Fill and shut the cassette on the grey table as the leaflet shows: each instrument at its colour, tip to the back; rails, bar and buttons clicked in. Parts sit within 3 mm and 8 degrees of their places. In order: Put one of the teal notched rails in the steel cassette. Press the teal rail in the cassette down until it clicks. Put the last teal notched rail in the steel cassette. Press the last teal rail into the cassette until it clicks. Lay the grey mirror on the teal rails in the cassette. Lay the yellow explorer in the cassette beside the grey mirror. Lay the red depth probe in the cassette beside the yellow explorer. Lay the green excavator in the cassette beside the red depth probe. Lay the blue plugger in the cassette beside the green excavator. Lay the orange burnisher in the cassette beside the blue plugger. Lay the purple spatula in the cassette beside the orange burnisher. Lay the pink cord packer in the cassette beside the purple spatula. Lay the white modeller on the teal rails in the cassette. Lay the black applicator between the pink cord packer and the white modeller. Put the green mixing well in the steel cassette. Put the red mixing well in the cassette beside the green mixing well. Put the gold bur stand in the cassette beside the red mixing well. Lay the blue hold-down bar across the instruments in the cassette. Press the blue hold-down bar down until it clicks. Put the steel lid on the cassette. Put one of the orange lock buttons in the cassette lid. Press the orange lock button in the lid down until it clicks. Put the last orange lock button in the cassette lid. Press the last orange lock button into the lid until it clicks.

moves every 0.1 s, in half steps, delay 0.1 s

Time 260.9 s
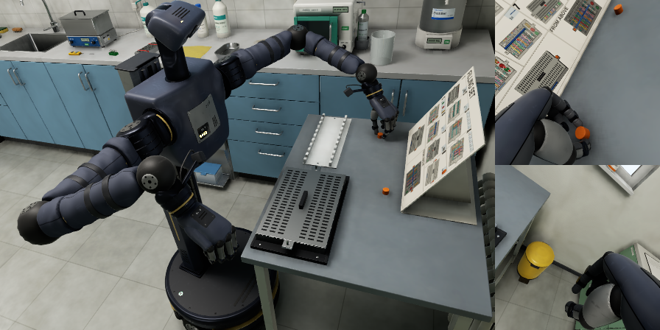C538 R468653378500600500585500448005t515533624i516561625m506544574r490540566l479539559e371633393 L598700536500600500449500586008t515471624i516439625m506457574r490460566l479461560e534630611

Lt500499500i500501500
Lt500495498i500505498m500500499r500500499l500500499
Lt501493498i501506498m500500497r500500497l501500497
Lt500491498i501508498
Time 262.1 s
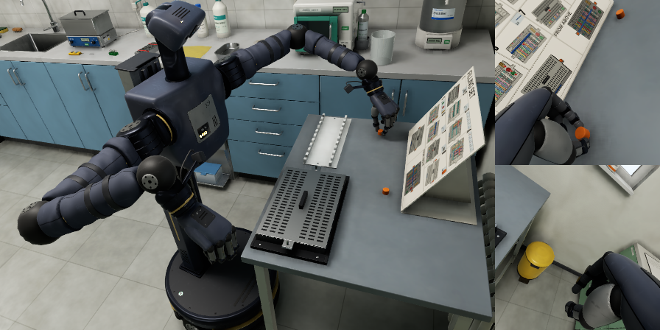C538 R468653378500600500585500448005t515533624i516561625m506544574r490540566l479539559e371632393 L598693536500600500449500586005t515469624i516441626m507456566r490459559l479460553e533628612

L483450490500498500500m500499498r500499499l500499499
L469462477500494500500
L447472460500486500500
L427478447500478500500
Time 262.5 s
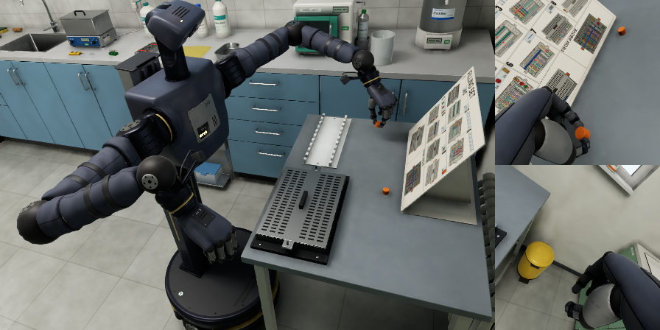C538 R468653378500600500585500447005t515533624i516561625m506544574r490540566l479539559e371632393 L591685531500600500444500583006t515469624i516441626m507455564r490458558l479459552e531626614

L416482441500474500500
L412486439500472502500
L412492435500472502500
L412496435500472500500
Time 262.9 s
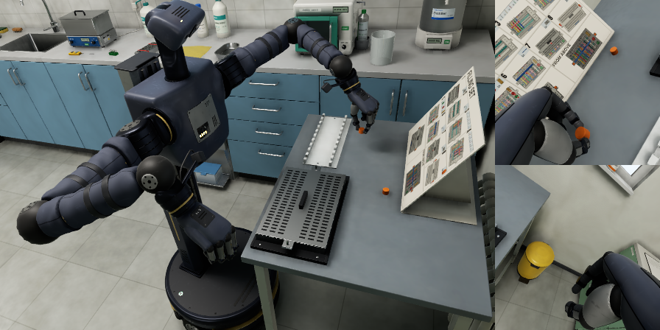C538 R468653378500600500585500447005t515533624i516561625m506544574r490540566l479539559e371632393 L572681517500600500429500570006t515469624i516441626m507455564r490458558l479459552e533623611

L412498437500472500500
L412498437500472502500
L412502437500472502500e540464409
L412504437500474500500e538464392
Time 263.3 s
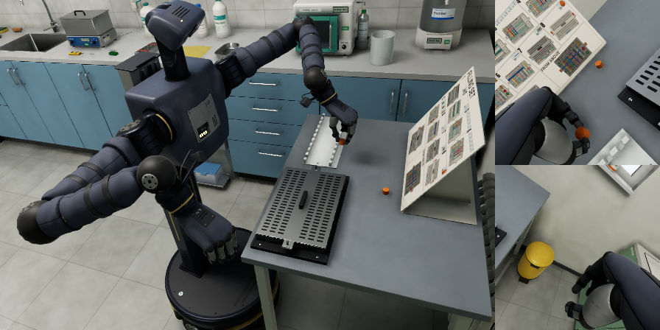C538 R468653378500600500585500447005t515533624i516561625m506544574r490540566l479539559e371632393 L553681503500600500416500554006t515469624i516441626m507455564r490458558l479459552e541616596

L420506442500476500500e530470387
L429508447500478502500e522478390
L441510459500484502500
L458514472500492500500
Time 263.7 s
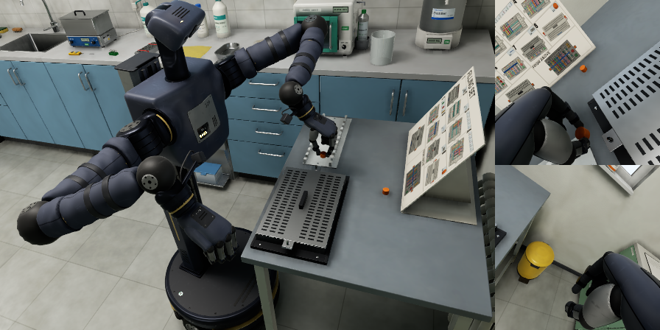C538 R468653378500600500585500447005t515533624i516561625m506544574r490540566l479539559e371632393 L538683493500600500409500541006t515469624i516441626m507455564r490458558l479459552e546612577

L476516484500496500500
L491518495
hold
hold
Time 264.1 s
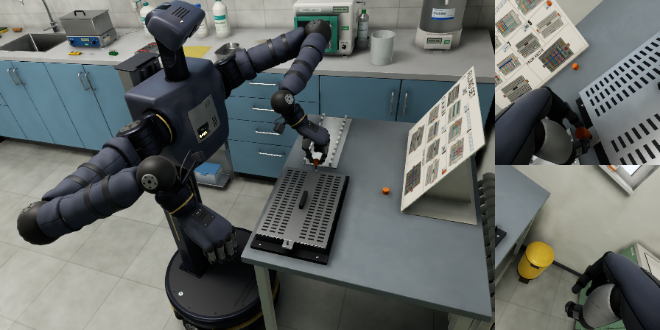C538 R468653378500600500585500448005t515533624i516561625m506544574r490540566l479539559e371632393 L533686490500600501408500538006t515469624i516441626m507455564r490458558l479459552e547613567

L500500500
hold
L502500502
L504502513
L505502519
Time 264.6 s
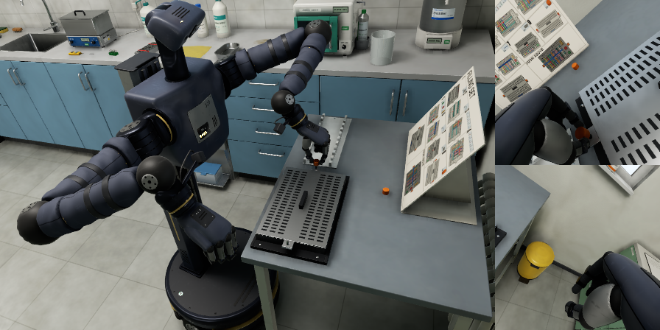C538 R468653378500600500585500448005t515533624i516561625m506544574r490540566l479539559e371632393 L534686490500600501408500538006t515469624i516441626m507455564r490458558l479459552e547613567

L504502515
hold
hold
hold
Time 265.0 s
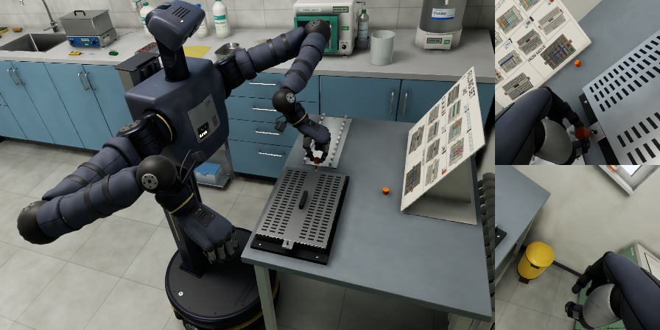C538 R468653378500600500585500448005t515533624i516561625m506544574r490540566l479539559e371632393 L534687492500600500408500538006t515469624i516441626m507455564r490458558l479459552e547614570

hold
L500502500
L500504500
L500506498
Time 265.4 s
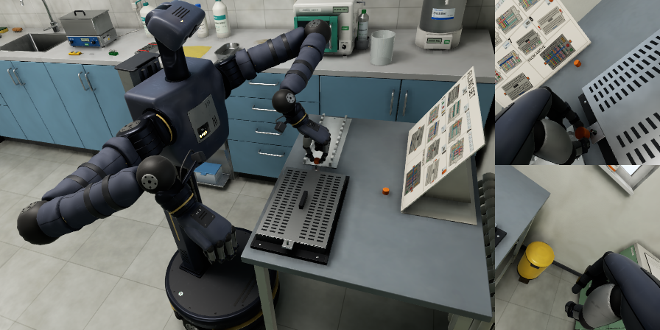C538 R468653378500600500585500447005t515533624i516561625m506544574r490540566l479539559e371632393 L534687492500600500408500538006t515469624i516441626m507455564r490458558l479459552e547614570

L500506498
L500508500
hold
Lt503493499i501508497
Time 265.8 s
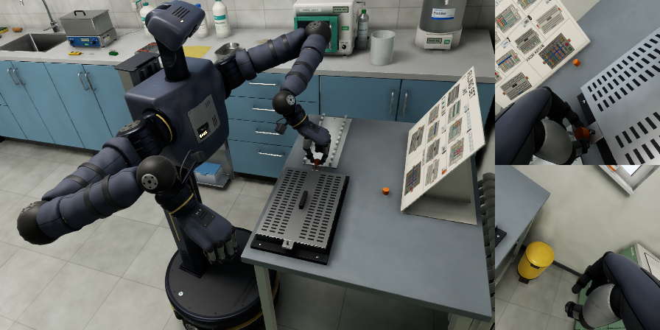C538 R468653378500600500585500448005t515533624i516561625m506544574r490540566l479539559e371632393 L534688492500600500408500538006t514469624i516441626m507455564r490458558l479459552e547615570

hold
hold
L498506500
L498508500
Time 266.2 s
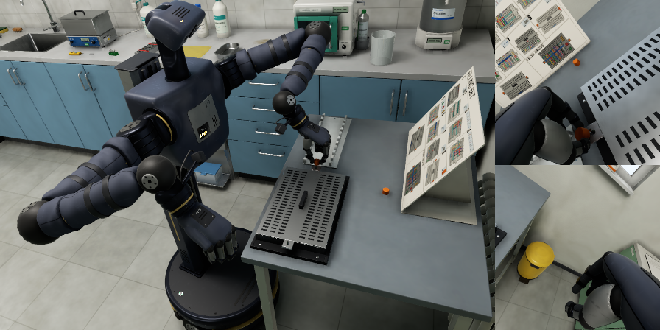C538 R468653378500600500585500448005t515533624i516561625m506544574r490540566l479539559e371632393 L534689492500600500408500538006t515469625i516441625m507455564r490458558l479459552e548615570

L498508498
hold
L500502498
hold
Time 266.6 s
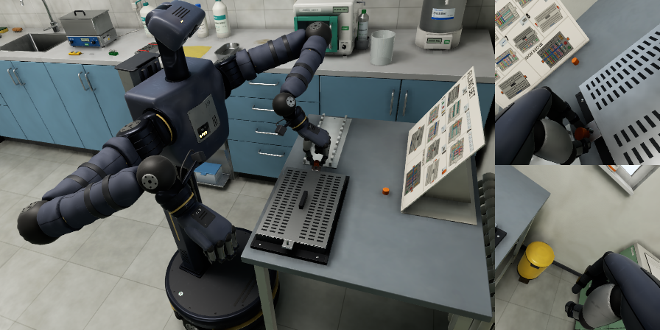C538 R468653378500600500585500448005t515533624i516561625m506544574r490540566l479539559e371632393 L534690492500600501408500538006t516470625i516441625m507455564r490458558l479459552e548615569

Lt501494499i501505499
Lt500498500i500502500
Lt500501500i500499500
Lt500502500i500498500
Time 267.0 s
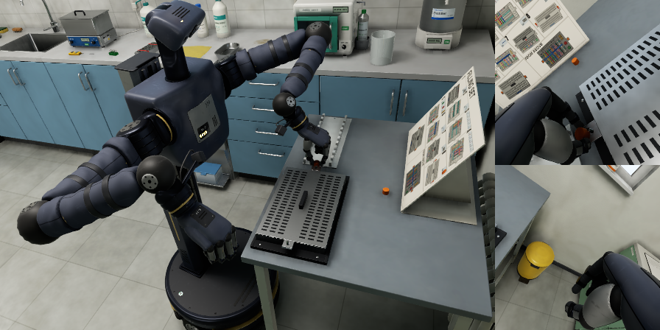C538 R468653378500600500585500447005t515533624i516561625m506544574r490540566l479539559e371632393 L534690492500600500408500538007t515470625i516441626m507455564r490458558l479459552e548615569

Lt500503499i500497499
Lt500504500i499496500
Lt500502500i499495500m500500502r500500502l500501503
Lt500501500m500503505l500501504
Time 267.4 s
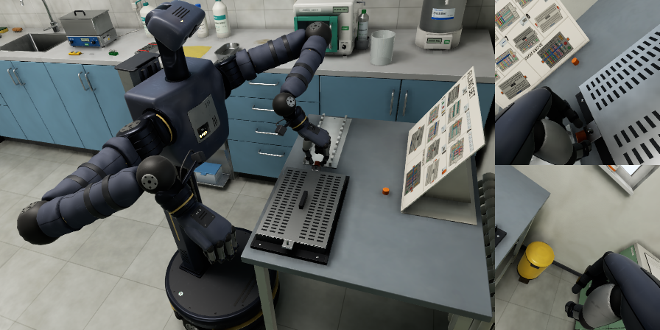C538 R468653378500600500585500447005t515533624i516561625m506544574r490540566l479539559e371632393 L534690492500600500408500538013t515474625i515436625m507455565r490458558l479459553e548615569

Li500497500r500501506l500501503
Lm500502505
L500498500t500499500r500501505l500500502
L500488500e496488499
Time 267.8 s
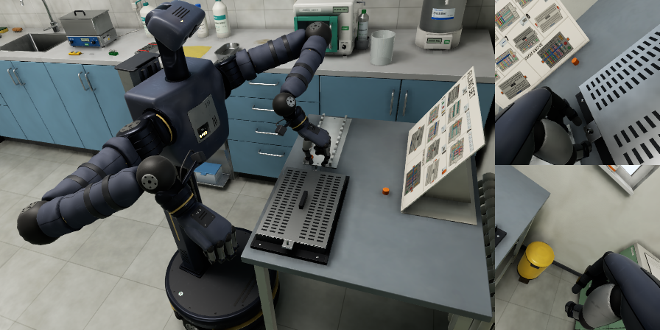C538 R468653378500600500585500448005t515533624i516561625m506544574r490540566l479539559e371632393 L534690492500600500408500538013t515474625i515434625m507458570r490459563l478460556e548615569

L500480500m500500502e495484503
L504480499r500500501l500500502e495484505
L513484496m499499502e497492508
L519492493e499498506
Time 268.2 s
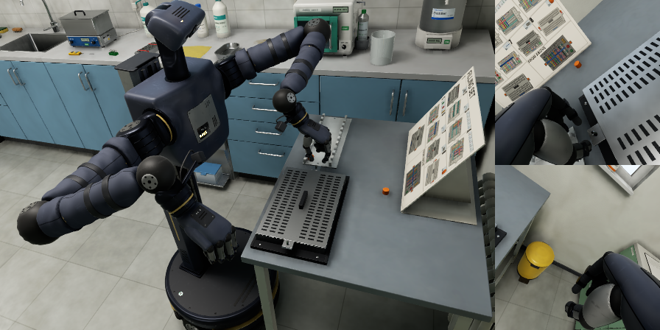C538 R468653378500600500585500448005t515533624i516561625m506544574r490540566l479539559e371632393 L535686492500600500408500538012t515473625i515433625m507458572r490460566l478460558e547613570

L519500493l501501501
L513500496m500499501
L504500499
Lm500499501
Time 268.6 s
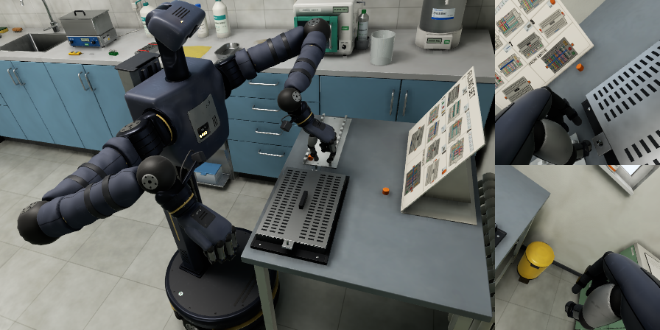C538 R468653378500600500585500448005t515533624i516561625m506544574r490540566l479539559e371632393 L538685491500600501408500538013t515473625i515433625m506457573r490460566l479461559e547613571

hold
Lt500502500i500499500
L497496504500506500500
L497492508500512500500
L496490512500518500500
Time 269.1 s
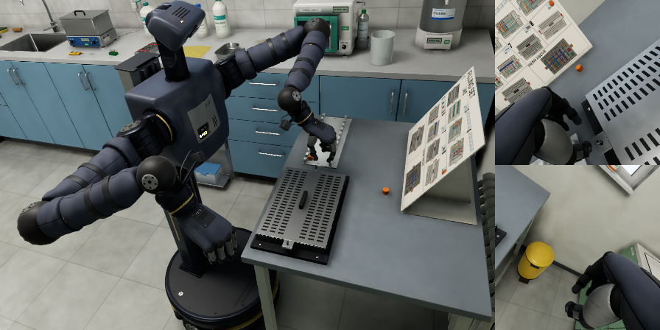C538 R468653378500600500585500448005t515533624i516561625m506544574r490540566l479539559e371632393 L538685491500600501409500542015t515475625i515432625m506457574r490460566l479461559e546613573

L496492514500526500500
L496496516498532500500
L495496518498534500500
L493496517500536500500e486504553
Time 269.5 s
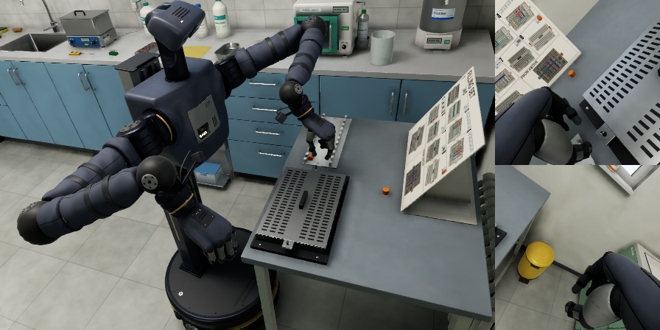C538 R468653378500600500585500448005t515533624i516561625m506544574r490540566l479539559e371632393 L537683494500600500421500562016t515475625i515432625m506457574r490460566l479461559e545614584

L493498517500536500500
L493500517500536500500
L495498518500536502500
L495500518500536502500
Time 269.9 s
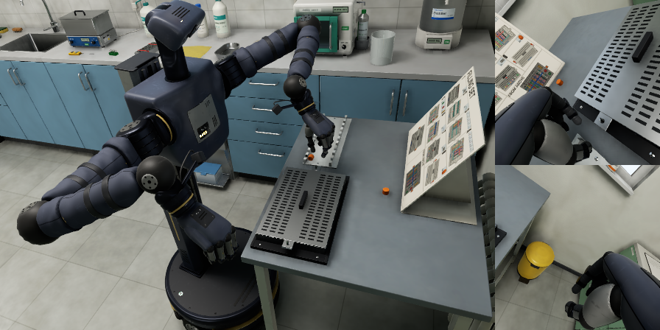C538 R468653378500600500585500448005t515533624i516561625m506544574r490540566l479539559e371632393 L536683498500600500439500579016t515475625i515432625m506457574r490460566l479461559e542616592

L495500518500536500500
L496500516500536500500
L496500516500536500500e483504532
L493502517500536500500
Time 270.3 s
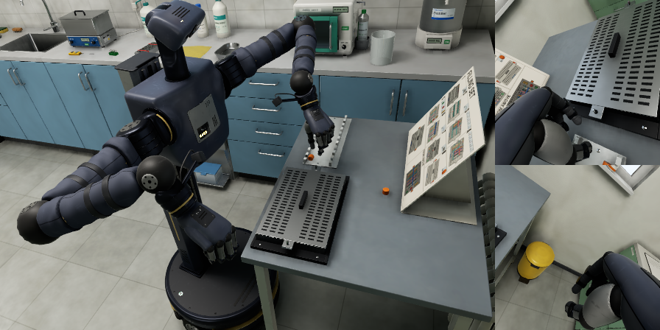C538 R468653378500600500585500448005t515533624i516561625m506544574r490540566l479539559e371632393 L535683501500600500463500593016t515475625i515432625m506457574r490460566l479461559e539618601

L493502517500536500500
L495502518500536502500
L496502516500538500500
L496504516500538500500
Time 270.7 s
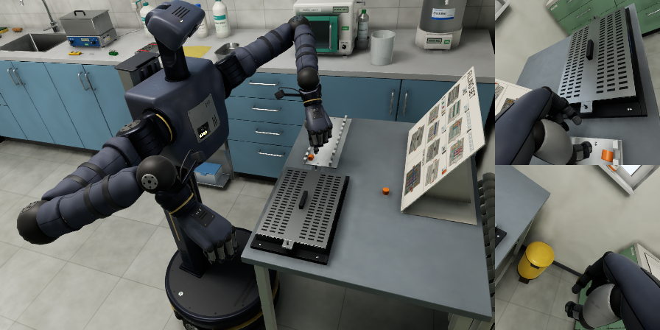C538 R468653378500600500585500448005t515533624i516561625m506544574r490540566l479539559e371632393 L533684505500600500493500600016t515475625i515432625m506457574r490460566l479461559e535621608

L496504516500536500500
L495504518500536500500
L494506515500538500500
L496508514500536500500
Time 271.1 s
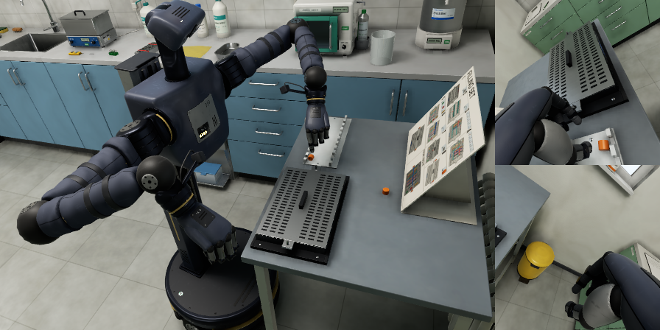C538 R468653378500600500585500448005t515533624i516561625m506544574r490540566l479539559e371632393 L532684509500600500521500598016t515475625i515432625m506457574r490460566l479461559e534624610

L496508514500532500500e503504494
L496508512500528500500e503500494
L497508508500524500500
L499510506502516500500
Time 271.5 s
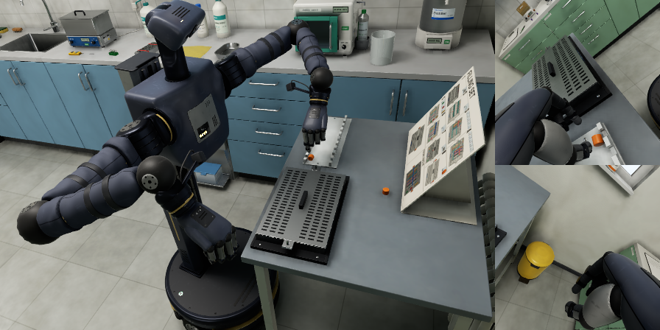C538 R468653378500600500585500447005t515533624i516561625m506544574r490540566l479539559e371632393 L532686511500600499540501592016t515475625i515432625m506457574r490460566l479461559e534624610

L499512504500510500500
L500508502500506500500
hold
hold
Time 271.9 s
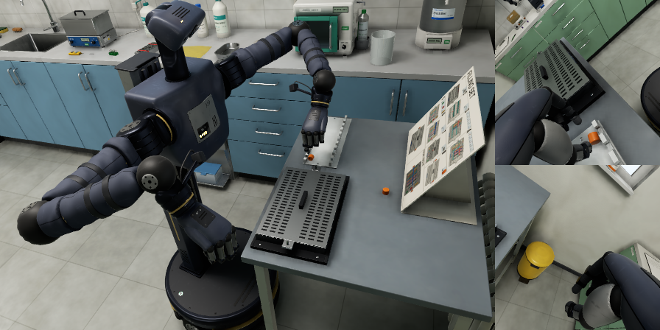C538 R468653378500600500585500448005t515533624i516561625m506544574r490540566l479539559e371632393 L532688512500600500546500589016t515475625i515432625m506457574r490460566l479461559e535625609

L500510500500498500500
L500522502500496500500
L500526502
L500526502500498500500
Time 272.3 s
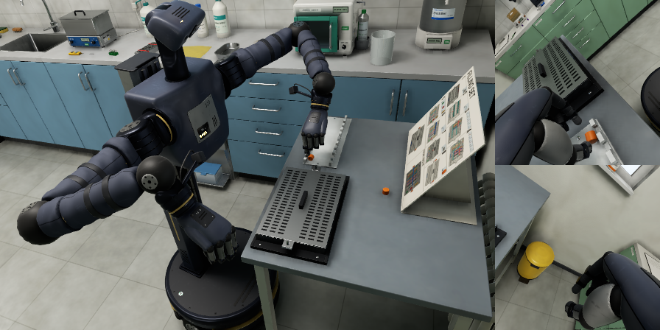C538 R468653378500600500585500448005t515533624i516561625m506544574r490540566l479539559e371632393 L532691512500600500545500589016t515475625i515432625m506457574r490460566l479461559e535626609

L500526500
L500526500
L500524500
L500518500
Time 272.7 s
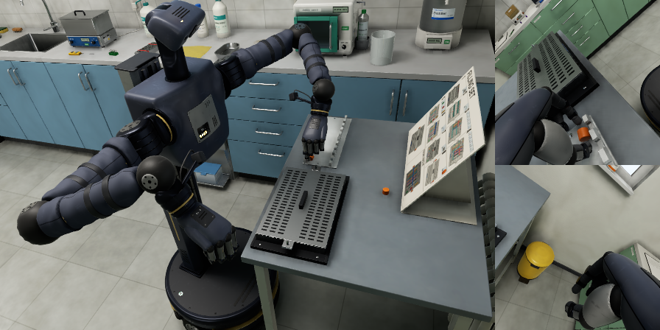C538 R468653378500600500585500448005t515533624i516561625m506544574r490540566l479539559e371632393 L531697512500600500544500590016t515475625i515432625m506457574r490460566l479461559e536627608

hold
L500502500
Lt500494500i500504500
hold
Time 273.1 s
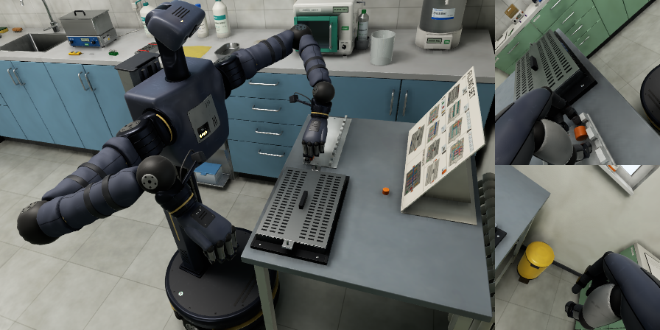C538 R468653378500600500585500448005t515533624i516561625m506544574r490540566l479539559e371632393 L531699512500600500544500590016t515475625i515432625m506457574r490460566l479461559e536628608

Lt500494500i500505500
Lt500494500i500505500
Lt500494500i500505500
Lt499494500i500505500
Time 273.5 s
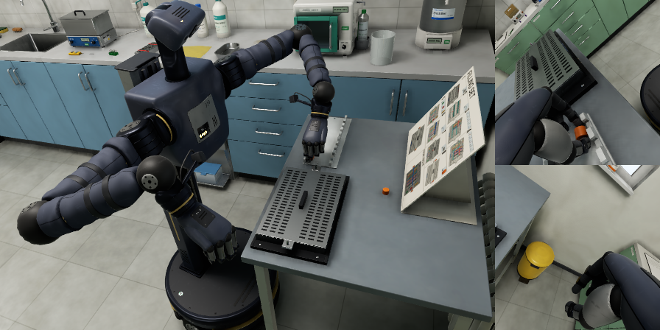C538 R468653378500600500585500448005t515533624i516561625m506544574r490540566l479539559e371632393 L532699512500600500544500590005t515467625i516438626m506457574r490460566l479461559e536628608

Lt499494499i500505500
Lt500496498i500503499
Lt501492497i501507497m500500497r500500498l500500498
Li501507497r500500497
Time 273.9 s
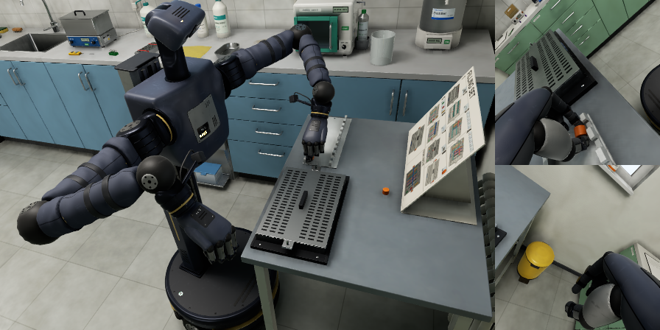C538 R468653378500600500585500448005t515533624i516561625m506544574r490540566l479539559e371632393 L531698512500600500544500590003t515466625i515440626m506456574r490460566l479461559e536628608

Lt501491498i501508498m500500497l501500497
Lm500500497r500500497
Lm500500497r500500497l501500498
Lm500500497l500500498
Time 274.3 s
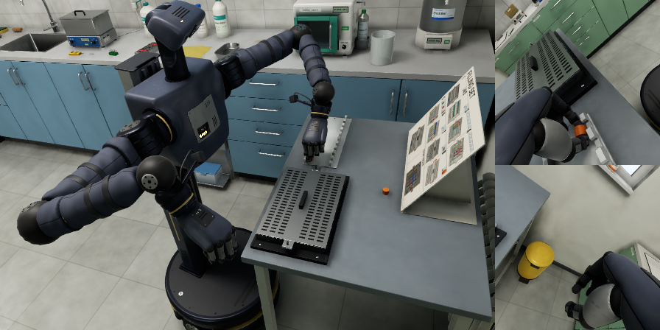C538 R468653378500600500585500447005t515533624i516561625m506544574r490540566l479539559e371632393 L531699512500600500544500590002t515465625i516440626m506456570r491460562l480461556e536628608

Lm500500497r499500497l500500498
L500498500
L500488500m500500497r500499498l500499498
L500474500e495488505
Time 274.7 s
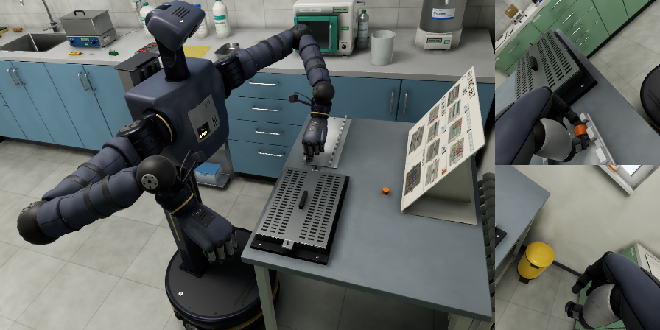C538 R468653378500600500585500448005t515533624i516561625m506544574r490540566l479539559e371632393 L532698512500600500544500590002t515465625i516440626m506456567r490460560l479461554e536628608

L500462500e495486505
L502458500m500500499r499499499l500499499e495488505
L518468505500498500500e495492503
L537480509500496500500e495498503
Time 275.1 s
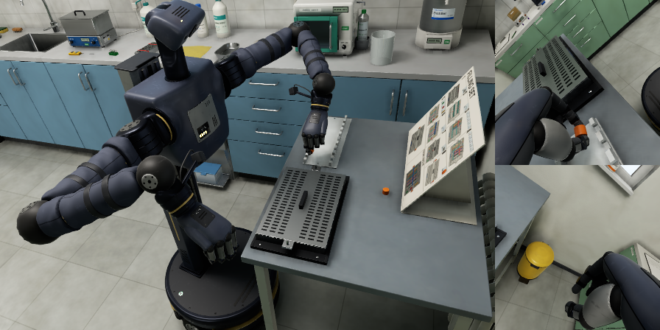C538 R468653378500600500585500448005t515533624i516561625m506544574r490540566l479539559e371632393 L532690512500600500544500590002t515465625i516440626m506456565r490459558l479459553e535626609

L555486512500494500500
L567490514500492500500
L573494515500490500500
L572498517500490500500
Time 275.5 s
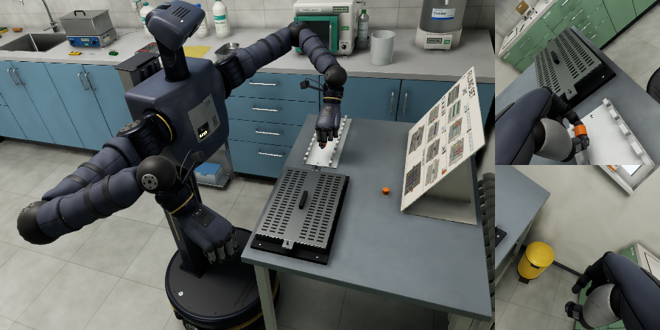C538 R468653378500600500585500448005t515533624i516561625m506544574r490540566l479539559e371632393 L545687515500600500539500592002t515465625i516440626m506456565r490458558l478459552e534626610

L572502517502490500500
L573502515500490500500
L573504515500490500500e508494487
L572506517500490500500
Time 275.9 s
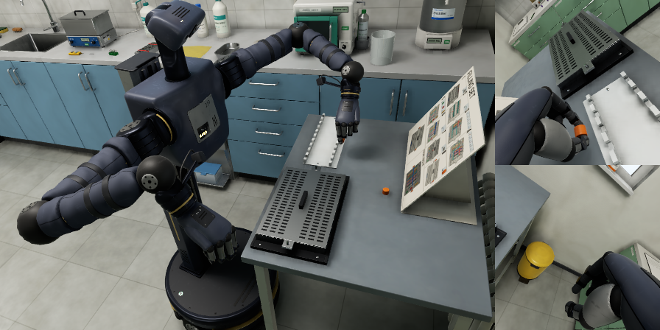C538 R468653378500600500585500447005t515533624i516561625m506544574r490540566l479539559e371632393 L563688519499600500531501595002t515465625i516440626m506456565r490458558l478459552e536626608

L573508515500490498500
L570514516500490498500
L568520516500490498500
L565526513500490500500
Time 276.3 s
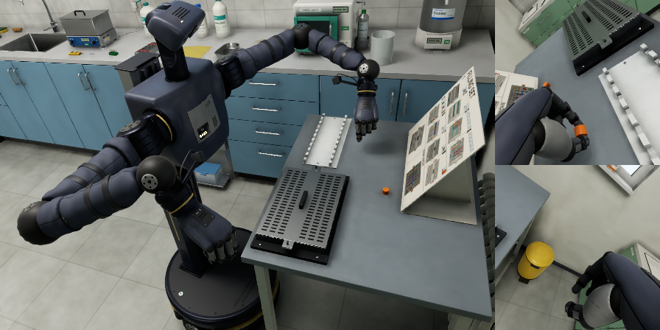C538 R468653378500600500585500448005t515533624i516561625m506544574r490540566l479539559e371633393 L579691522500600500524500597002t515465625i516440626m506456565r490458558l478459552e539627604

L549534509
L529538506500496498500
L514532504500498498500
L504520501t502494498i501506498r500499499
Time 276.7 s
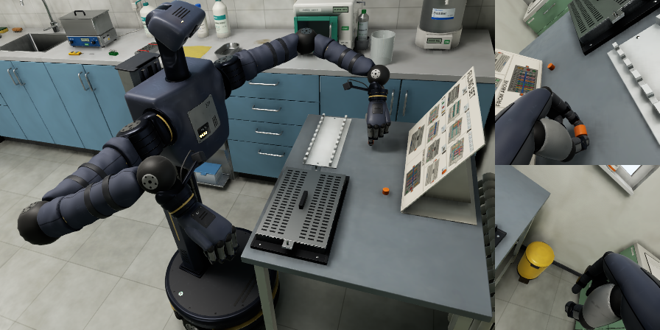C538 R468653378500600500585500448005t515533624i516561625m506544574r490540566l479539559e371633393 L587698524499600500520500598002t515465625i516440626m506456565r490458558l478459552e541631600

L500510500t500498499i500502499r500499500
Lt500501500i500499500r500501500
Lt500502500i500498500r500501500
Lt500503500i500497500
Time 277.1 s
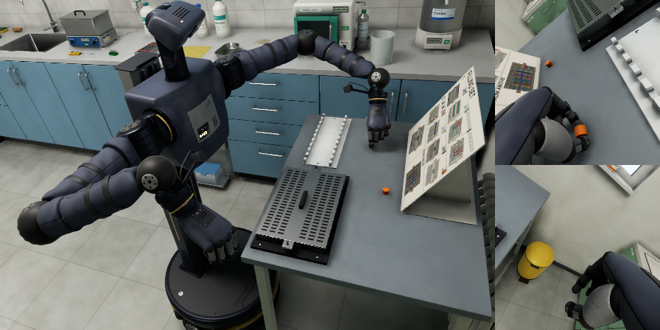C538 R468653378500600500585500448005t515533624i516561625m506544574r490540566l479539559e371633393 L587700524500600500521500598004t515467625i516439626m506456565r490459558l478459552e541631600

Lt500504500i499496500
Lt500508500i499493500m500501503r500500502l500501503
Lm500502504l500501504
Lt500504500m500500507r500501506l500501503
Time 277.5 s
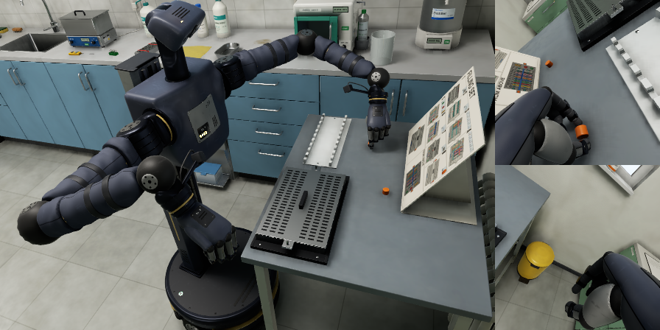C538 R468653378500600500585500448005t515533624i516561625m506544574r490540566l479539559e371633393 L587700524500600500520500598014t515474625i515433626m506457567r490459559l478460554e541631600

Lm500500505
Lm500499504r500501504l500500502
Lr500500502
Lm500500502r500500502
L498496500m500500502l501500502
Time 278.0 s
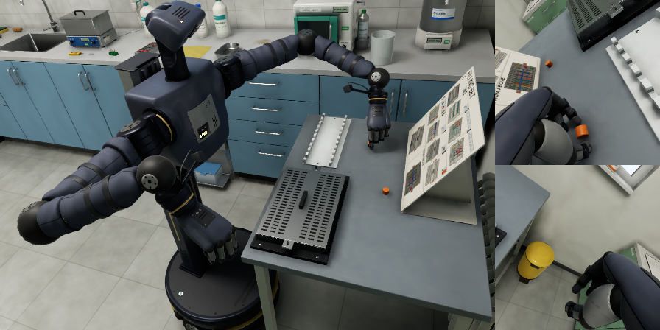C538 R468653378500600500585500448005t515533624i516561625m506544574r490540566l479539559e371633393 L587700524500600500521500598016t515475625i515431626m506457572r490460564l478460557e541631600

L498490500e498488502
L500480500r500500501
L500472500l500501501
L500466500
